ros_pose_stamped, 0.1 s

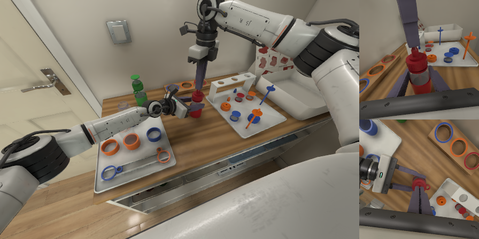R 547 -267 1043, 1 0 -100, 50 -86 1, 3. L 549 -271 945, 28 -89 -37, -95 -30 0, 57. Base. Head -20 49. Camera 141 -26 1342, 62 -23 -75, -34 -94 0
right_pose: {position: {x: 0.5473, y: -0.2667, z: 1.0427}, orientation: {x: 0.965, y: 0.261, z: 0.005, w: 0.001}}
right_gripper: {position: 0.0027}
left_pose: {position: {x: 0.5485, y: -0.2707, z: 0.9447}, orientation: {x: 0.665, y: -0.491, z: 0.454, w: 0.333}}
left_gripper: {position: 0.0569}
base: {forward: 0.0000, left: 0.0000, turn_left: 0.000}
head: {pan: -0.351, tilt: 0.849}

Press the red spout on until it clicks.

right_pose: {position: {x: 0.5475, y: -0.2667, z: 1.0407}, orientation: {x: 0.965, y: 0.261, z: -0.001, w: 0.000}}
right_gripper: {position: 0.0063}
left_pose: {position: {x: 0.5485, y: -0.2709, z: 0.9450}, orientation: {x: 0.664, y: -0.491, z: 0.454, w: 0.335}}
left_gripper: {position: 0.0475}
base: {forward: 0.0000, left: 0.0001, turn_left: 0.000}
